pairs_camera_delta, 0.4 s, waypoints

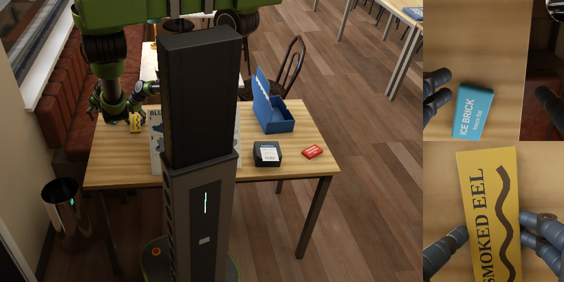R -411 -103 1888, -5 66 75, 99 -9 14, 50, tips 0 -33 145, 12 34 147, -12 34 147. L -565 -114 1818, -3 69 72, -100 -3 0, 88, tips 0 53 145, 12 -52 147, -12 -52 146. Base. Camera 1173, 3 -76 -65

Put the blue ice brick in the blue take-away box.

R: position x=+41 y=-63 z=-54 rotation rx=-4.6 ry=-11.0 rz=-11.4 grip=-15 thumb thumb_x=+0 thumb_y=+10 thumb_z=-2 index index_x=+0 index_y=-9 index_z=-2 middle middle_x=+0 middle_y=-8 middle_z=-1 | L: position x=+29 y=-64 z=+52 rotation rx=+2.9 ry=+6.7 rz=+5.6 thumb thumb_x=+0 thumb_y=+0 thumb_z=+0 index index_x=+0 index_y=+0 index_z=-1 middle middle_x=+0 middle_y=+0 middle_z=+0 | base forward=+0 left=+0 turn_left=+0.0
